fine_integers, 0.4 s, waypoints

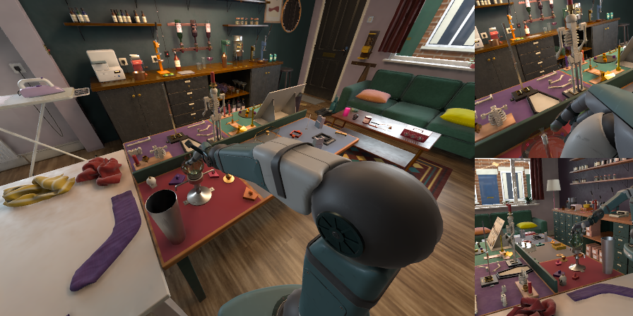R 568 270 1043, 28 72 -64, 93 -36 0, 33, tips 15 14 124, 15 81 125, 6 43 73. Camera 25 161 1455, 78 -11 -62, -14 -99 0
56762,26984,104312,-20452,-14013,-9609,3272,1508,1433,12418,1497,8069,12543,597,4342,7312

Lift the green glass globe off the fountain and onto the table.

56765,26998,104988,-20438,-14014,-9604,1691,1608,3700,12014,1699,5798,12134,598,4343,6846
